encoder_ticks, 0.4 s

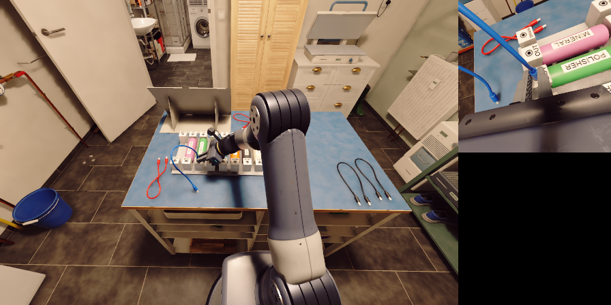R joints -15 48 87 73 50 57, 534 295 89, 9 79 -61, 99 -10 2, 12. Torso joints 517. Base. Camera 20 155 691, 68 1 -74, 2 -100 0
1880,2599,3036,2880,2621,2693,12,517,0,0,2048

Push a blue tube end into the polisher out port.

1879,2599,3036,2874,2616,2698,25,517,0,0,2048
